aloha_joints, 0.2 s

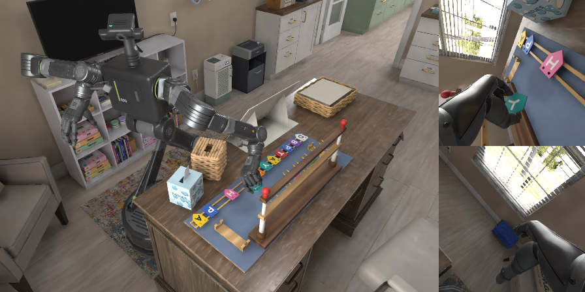R joints 120 7 -86 97 -99 94 -91, 429 76 1148, 0 -1 -100, 100 0 0, 96, tips 15 -12 123, 21 106 124, 4 106 125, -13 107 122, -28 104 102. L joints 111 43 110 106 121 90 -7, 172 678 884, 16 52 -84, -95 31 0, 26, tips 15 -19 124, 15 -75 125, 7 -44 64, -10 -41 57, -22 -41 52. Torso joints 279. Base. Camera 1067 950 1838, -70 -35 -62, -43 90 -1
[1.937, 0.756, 1.914, 1.857, 2.109, 1.568, -0.113, 0.27, 0.015, -0.019, 0.124, 0.015, -0.075, 0.125, 0.007, -0.044, 0.064, -0.010, -0.041, 0.057, -0.022, -0.041, 0.052, 2.100, 0.121, -1.502, 1.685, -1.728, 1.639, -1.590, 1.00, 0.015, -0.012, 0.123, 0.021, 0.106, 0.124, 0.004, 0.106, 0.125, -0.013, 0.107, 0.122, -0.028, 0.104, 0.102, 0.279, 0.000, 0.000, 0.000]

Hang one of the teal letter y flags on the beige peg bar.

[1.950, 0.708, 1.990, 1.884, 2.333, 1.528, -0.297, 0.11, 0.015, -0.030, 0.122, 0.016, -0.063, 0.123, 0.007, -0.045, 0.062, -0.010, -0.041, 0.057, -0.021, -0.041, 0.052, 2.097, 0.120, -1.505, 1.686, -1.730, 1.636, -1.589, 1.00, 0.015, -0.012, 0.123, 0.021, 0.106, 0.124, 0.004, 0.106, 0.125, -0.013, 0.107, 0.122, -0.028, 0.104, 0.102, 0.280, 0.000, 0.000, 0.000]
